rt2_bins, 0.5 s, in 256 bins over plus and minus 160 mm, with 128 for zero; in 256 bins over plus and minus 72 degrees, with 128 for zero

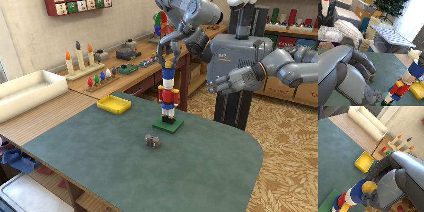R 485 -205 293, 1 1 -100, -5 -100 -1, 23, tips 17 27 123, 25 67 124, 6 67 124, -13 42 57. L 493 -20 245, -20 -82 -53, -97 24 -1, 36, tips 17 -20 123, 26 -73 125, 6 -73 124, -13 -41 66. Camera 1259 127 604, -77 -38 -51, -43 90 -1

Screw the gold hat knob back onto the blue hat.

0 128 128 128 128 128 162 174 127 119 129 128 134 128 128 135 129 128 128 128 128 128 128 128 128 128 159 128 128 128 128 128 128 128 128 128 128 128 128
